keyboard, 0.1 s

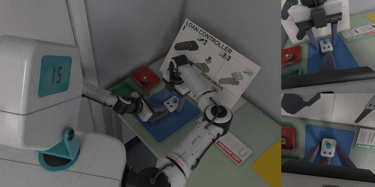R 163 1019 765, 0 100 0, 62 0 -78, 76. L 109 1005 724, 67 63 40, 51 1 -86, 0. Base. Camera 1051, 1 78 63, 100 -1 0

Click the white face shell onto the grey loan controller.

R> r1 L> r1
